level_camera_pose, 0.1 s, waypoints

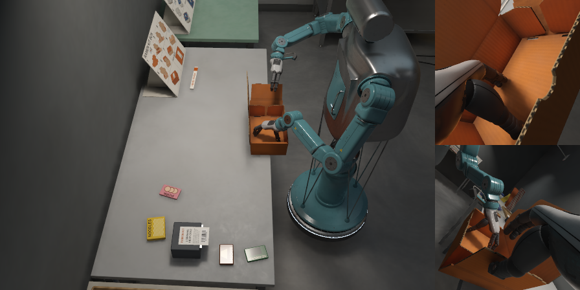R 256 1325 1512, -12 86 -49, -21 -50 -84, 59, tips 16 10 124, 21 84 125, 5 84 125. L 216 1469 1311, -3 100 0, 88 2 -48, 96, tips 15 13 122, 21 -106 124, 4 -107 125. Base. Camera 1485, -1 76 65, 100 2 0
R564831628488586451479450416059t500500500i500500500m500500500 L554867578497600500588502452096t500500500i500500500m500500500 B500500500

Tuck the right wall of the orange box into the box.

R556838648487585448480447418060t500500499i500499500m500499500 L556872576504600496588495452090t499499501m500515503 B500501500
